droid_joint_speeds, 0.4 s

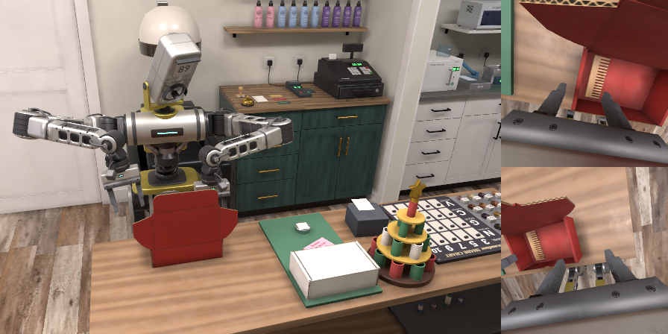R joints 122 48 -110 116 105 -73 64, 415 -154 183, 17 14 -97, 2 -99 -14, 70. L joints 102 36 -100 110 91 -82 75, 429 111 116, 14 0 -99, 1 -100 0, 64. Torso joints 403. Base. Camera 1635 -110 906, -86 25 -44, 26 97 3

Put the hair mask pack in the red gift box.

[0.00, 0.00, 0.00, 0.00, 0.00, 0.00, 0.00, 0.36, 0.04, 0.81, 0.07, 0.32, 0.04, -0.05, -1.15, 0.28, 0.002, 0.000, 0.000, 0.000]
